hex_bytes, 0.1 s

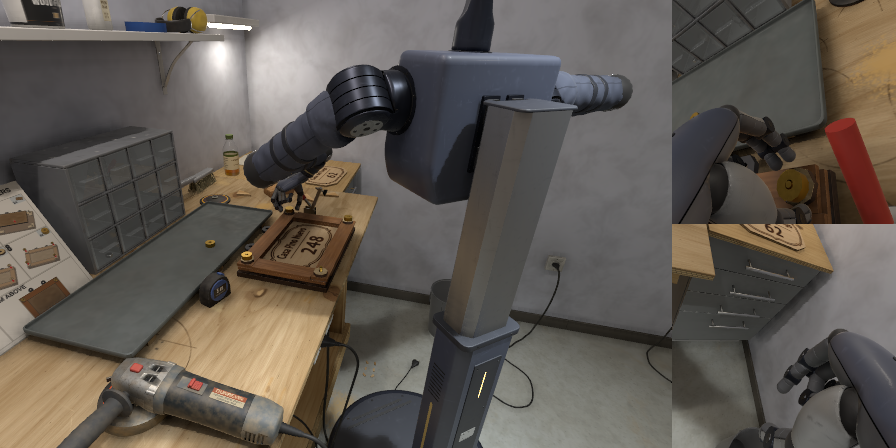R 473 422 1340, 0 100 0, -60 0 80, 18, tips 15 24 125, 15 69 126, 6 44 74, -9 40 66, -21 39 60. L -140 518 1157, 0 100 0, 99 0 14, 39, tips 16 -19 125, 23 -73 125, 6 -74 125, -10 -40 66, -21 -39 59. Base. Camera 586, 2 45 90, 100 -4 0

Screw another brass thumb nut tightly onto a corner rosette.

800800800800800800D0E800800800800800800800800800800800800800800800800800800800800800C8180079A80080086680080085A800800800800800800800800800800
